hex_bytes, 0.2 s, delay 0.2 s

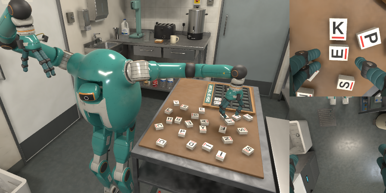R -448 292 797, 0 100 0, 91 0 -42, 126, tips 0 -75 146, 12 74 147, -12 74 147. L 445 605 927, -1 100 -2, 99 1 15, 56, tips 0 37 146, 12 -36 147, -12 -36 147. Base. Camera 679, -1 47 88, 100 2 0

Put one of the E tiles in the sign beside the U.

8008008008008008000008008008008008008008008008007FE8038968008008008D8800800800800800800800800800800800800
